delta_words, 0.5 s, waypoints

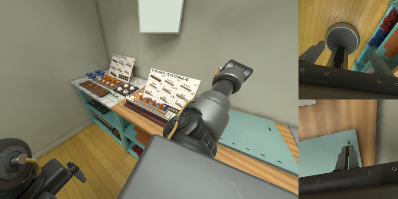R 537 448 652, -15 99 9, 50 0 87, 5. L -228 363 51, 0 100 0, 45 0 89, 110. Base. Head -63 35. Camera 552, 0 58 81, 100 0 0

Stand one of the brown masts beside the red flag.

R left 11 up 29 near 11 tipaway 0 close 5 L right 0 B500500500
